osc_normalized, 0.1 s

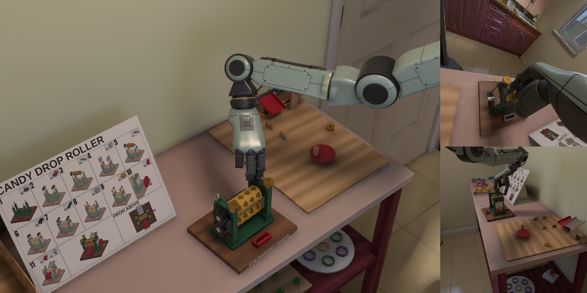R 598 316 171, 0 0 -100, -74 67 0, 16, tips 20 39 148, 31 75 149, 7 73 149, -13 49 73. Base. Camera -197 1321 1358, 51 -56 -66, -74 -67 0

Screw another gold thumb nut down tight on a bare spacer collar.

[0.000, 0.000, 0.000, -0.002, 0.001, -0.168, 0.98, -0.001, -0.010, 0.003, 0.000, 0.000, 0.000, 0.000, 0.000, 0.000, 0.000, 0.001, -0.006, 0.000, 0.000, 0.000]
